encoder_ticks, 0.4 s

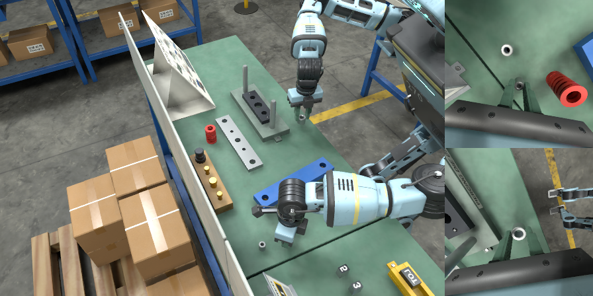R joints 138 32 -115 110 -79 72 -17, 470 -133 901, 1 0 -100, -100 0 -1, 29. L joints 121 30 -100 50 97 -84 -14, 671 316 882, 1 0 -100, -56 -83 -1, 18. Torso joints 383. Base. Camera 878 765 1811, -8 -67 -74, -98 19 -7
3619,2408,744,3297,1148,2863,1855,29,3421,2385,907,2616,3151,1095,1890,18,383,0,0,2048

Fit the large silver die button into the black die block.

3652,2442,752,3169,1209,2925,1689,0,3423,2385,907,2617,3151,1094,1890,0,382,0,0,2048
